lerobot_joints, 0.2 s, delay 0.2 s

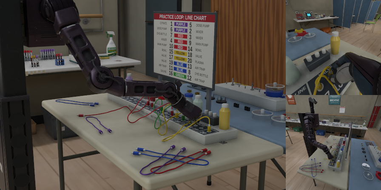R joints 14 26 3 67 21 -40 65, 555 -378 65, 47 40 -78, 49 -86 -14, 1, tips 11 30 105, 15 48 106, 5 38 53, -8 36 47, -18 35 43. Torso joints 746. Base. Camera -391 -1607 526, 48 85 -22, 87 -49 0
{"j1.pos": 14.4, "j2.pos": 26.3, "j3.pos": 2.9, "j4.pos": 66.8, "j5.pos": 20.6, "j6.pos": -40.3, "j7.pos": 65.1, "grip.pos": 1, "thumb_x.pos": 10.9, "thumb_y.pos": 29.6, "thumb_z.pos": 104.9, "index_x.pos": 14.9, "index_y.pos": 48.3, "index_z.pos": 106.3, "middle_x.pos": 5.4, "middle_y.pos": 38.1, "middle_z.pos": 52.7, "ring_x.pos": -8.4, "ring_y.pos": 35.9, "ring_z.pos": 47.3, "little_x.pos": -18.1, "little_y.pos": 34.7, "little_z.pos": 43.1, "t1.pos": 746.5, "forward.pos": 0.0, "left.pos": 0.0, "turn_left.pos": 0.0}

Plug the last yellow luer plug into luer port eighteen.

{"j1.pos": 14.9, "j2.pos": 25.9, "j3.pos": 2.6, "j4.pos": 64.4, "j5.pos": 20.7, "j6.pos": -38.6, "j7.pos": 64.4, "grip.pos": 0, "thumb_x.pos": 15.0, "thumb_y.pos": 56.3, "thumb_z.pos": 93.0, "index_x.pos": 18.5, "index_y.pos": 21.6, "index_z.pos": 93.2, "middle_x.pos": 5.4, "middle_y.pos": 38.1, "middle_z.pos": 52.6, "ring_x.pos": -8.8, "ring_y.pos": 35.4, "ring_z.pos": 46.8, "little_x.pos": -17.6, "little_y.pos": 33.9, "little_z.pos": 43.7, "t1.pos": 746.2, "forward.pos": 0.0, "left.pos": 0.0, "turn_left.pos": 0.0}
